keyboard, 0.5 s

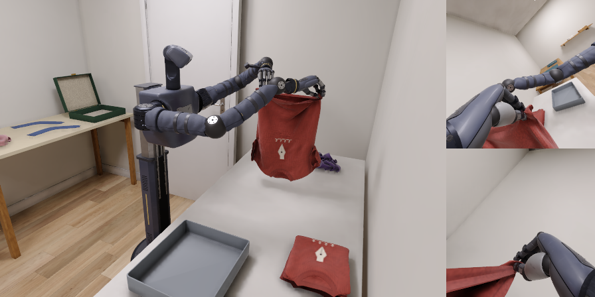R 429 229 1281, 73 64 23, 61 -77 19, 0, tips 15 38 125, 22 52 126, 3 50 127, -13 47 122, -28 49 109. L 191 232 1409, -8 82 -57, 10 57 81, 0, tips 13 -43 125, 20 -55 127, 4 -54 126, -13 -47 122, -28 -49 109. Base. Camera 742, 1 36 93, 100 -2 0

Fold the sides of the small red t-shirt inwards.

R> d5 f54 k1 j4 L> a3 f54 w3 i3 q2
